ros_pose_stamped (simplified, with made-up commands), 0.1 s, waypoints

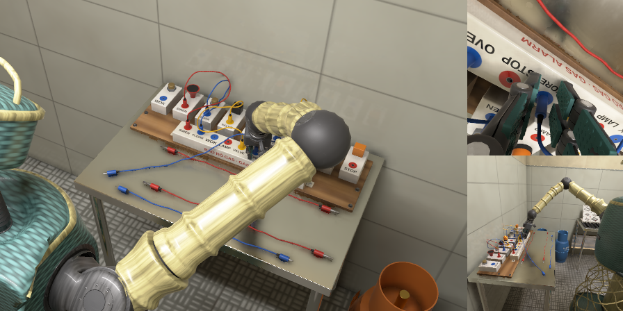R 820 -191 934, 30 14 -94, -37 93 2, 23. Base. Camera -319 -665 2198, 62 30 -72, 47 -88 4
pose: {position: {x: 0.8201, y: -0.1908, z: 0.9339}, orientation: {x: -0.185, y: 0.968, z: 0.040, w: 0.164}}
gripper: {position: 0.0228}
base: {forward: 0.0000, left: 0.0000, turn_left: 0.000}

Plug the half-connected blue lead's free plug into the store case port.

pose: {position: {x: 0.8163, y: -0.1918, z: 0.9445}, orientation: {x: -0.185, y: 0.969, z: 0.032, w: 0.162}}
